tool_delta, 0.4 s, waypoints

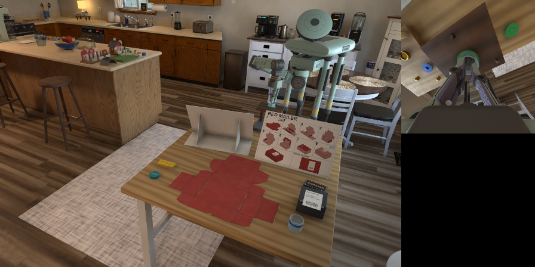R 517 702 1811, 0 100 0, -55 0 83, 11. Base. Camera 927, 1 48 88, 100 -2 0

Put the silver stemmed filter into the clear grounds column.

R500500503500500500496 B500500500
